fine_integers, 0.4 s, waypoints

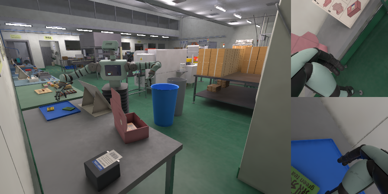R 494 -437 122, 7 12 -99, 93 -38 2, 73, tips 13 -5 104, 17 80 107, 4 83 106. L 395 397 199, 13 11 -98, -64 76 0, 34, tips 13 -16 104, 18 -63 105, 3 -62 105. Base. Camera 1831 252 545, -95 7 -31, 8 100 -1
49393,-43651,12216,-25499,-17210,-1955,7345,1254,-454,10431,1719,7987,10688,367,8314,10550,39491,39725,19858,-10196,27945,926,3406,1267,-1588,10418,1776,-6278,10501,336,-6230,10506,0,0,0

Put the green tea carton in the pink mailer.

49453,-39264,3620,-25506,-17202,-1971,7360,1258,-493,10441,1732,8358,10543,373,8333,10550,39520,39749,19833,-10197,27950,928,3350,1267,-1588,10414,1773,-6208,10502,341,-6208,10526,-8,-14,0
